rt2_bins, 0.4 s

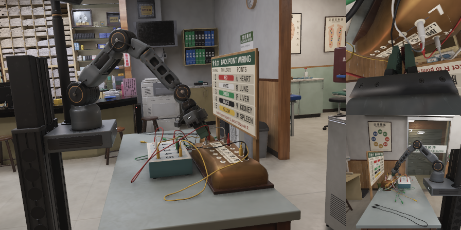R 568 -257 130, 41 -29 -87, 58 82 0, 10. Base. Camera 323 -1284 390, 11 98 -16, 99 -12 -6

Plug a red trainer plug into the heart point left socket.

0 128 129 114 128 128 128 255 128 128 128
